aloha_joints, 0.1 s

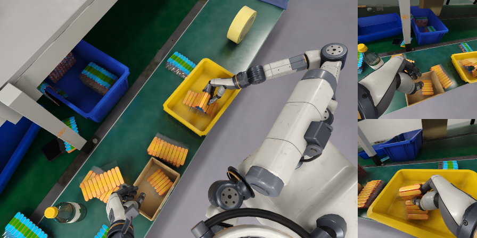R joints 83 68 -107 126 -116 15 -108, 378 -47 847, -17 72 -67, 97 24 0, 0, tips 14 40 124, 20 51 126, 4 54 125, -12 43 120, -27 49 109. L joints 100 130 -65 115 124 -87 28, 222 379 1025, 6 -62 -79, -92 -33 19, 13, tips 15 -32 125, 21 -61 125, 4 -61 125, -13 -61 121, -27 -63 109. Torso joints 469. Camera 101 311 1796, 28 -21 -94, -61 -79 -1
[1.737, 2.274, -1.138, 2.010, 2.165, -1.522, 0.495, 0.14, 0.015, -0.032, 0.125, 0.021, -0.061, 0.125, 0.004, -0.061, 0.125, -0.013, -0.061, 0.121, -0.027, -0.063, 0.109, 1.451, 1.188, -1.872, 2.204, -2.026, 0.269, -1.884, 0.00, 0.014, 0.040, 0.124, 0.020, 0.051, 0.126, 0.004, 0.054, 0.125, -0.012, 0.043, 0.120, -0.027, 0.049, 0.109, 0.469]

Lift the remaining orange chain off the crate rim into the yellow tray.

[1.737, 2.274, -1.138, 2.010, 2.166, -1.522, 0.495, 0.14, 0.015, -0.033, 0.125, 0.022, -0.061, 0.125, 0.003, -0.060, 0.125, -0.012, -0.061, 0.121, -0.027, -0.063, 0.109, 1.451, 1.188, -1.871, 2.204, -2.027, 0.269, -1.884, 0.00, 0.015, 0.037, 0.124, 0.021, 0.053, 0.126, 0.004, 0.056, 0.125, -0.012, 0.045, 0.120, -0.027, 0.051, 0.109, 0.469]
